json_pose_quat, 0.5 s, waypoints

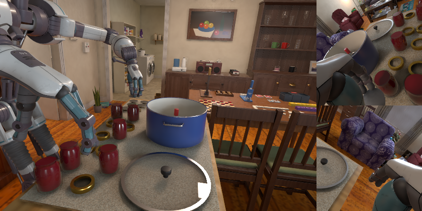R 600 -562 264, 0 0 -100, 100 0 0, 119, tips 21 -14 152, 34 130 154, 9 130 155. L 542 209 152, -1 0 -100, -69 72 1, 39, tips 22 -27 153, 34 -85 155, 9 -88 155. Base. Camera 838 -847 442, -13 94 -32, 99 15 4
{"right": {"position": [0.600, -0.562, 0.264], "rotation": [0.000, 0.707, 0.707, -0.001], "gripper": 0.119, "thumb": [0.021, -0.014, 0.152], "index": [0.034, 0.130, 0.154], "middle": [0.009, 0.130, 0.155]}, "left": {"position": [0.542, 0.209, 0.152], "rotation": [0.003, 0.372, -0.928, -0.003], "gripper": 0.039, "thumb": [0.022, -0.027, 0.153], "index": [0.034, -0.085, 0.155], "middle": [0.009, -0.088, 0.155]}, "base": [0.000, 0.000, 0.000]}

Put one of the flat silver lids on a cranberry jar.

{"right": {"position": [0.601, -0.562, 0.264], "rotation": [0.000, 0.707, 0.707, 0.000], "middle": [0.008, 0.130, 0.155]}, "left": {"position": [0.523, 0.009, 0.164], "rotation": [0.002, 0.376, -0.927, -0.003], "gripper": 0.024, "thumb": [0.023, -0.040, 0.151], "index": [0.033, -0.080, 0.154], "middle": [0.009, -0.081, 0.153]}}
